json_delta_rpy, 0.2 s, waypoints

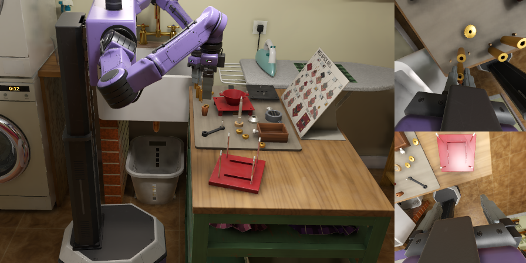R 352 -412 309, 0 0 -100, -21 -98 0, 94. L 410 267 63, 0 0 -100, -64 -76 0, 17. Base. Camera 137 -1675 851, 13 87 -48, 99 -12 4

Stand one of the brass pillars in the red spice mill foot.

{"right": {"position": {"x": -0.3, "y": -0.1, "z": 0.1}}, "left": {"position": {"x": 1.0, "y": -1.8, "z": 34.9}, "grip": 0.00}}
